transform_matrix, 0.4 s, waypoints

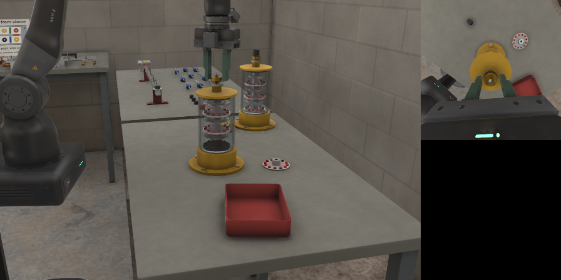R 569 7 255, 0 0 -100, 87 -49 0, 40. Base. Camera 527 -1110 475, 2 94 -34, 100 -2 0
matrix: 0.488 0.873 -0.003 0.569 0.873 -0.488 0.001 0.007 0.000 -0.003 -1.000 0.255; gripper: 0.040
base: 0.000 0.000 0.000

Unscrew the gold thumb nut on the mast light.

matrix: 0.881 0.472 -0.002 0.569 0.472 -0.881 -0.004 0.008 -0.004 0.003 -1.000 0.255
